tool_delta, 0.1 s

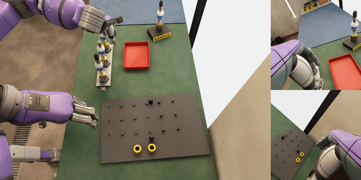R -175 424 175, 0 100 0, 98 0 18, 96, tips 15 -12 123, 21 106 124, 4 106 125, -13 107 122. L -113 592 610, 22 98 4, 18 0 -98, 32, tips 15 -23 124, 24 -70 125, 6 -70 125, -10 -40 66. Base. Camera 806, -3 86 51, 100 4 0

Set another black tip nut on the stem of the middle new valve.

R500500500 L514542520497496510491t501490499i500505499m500504499r500500498 B500500500
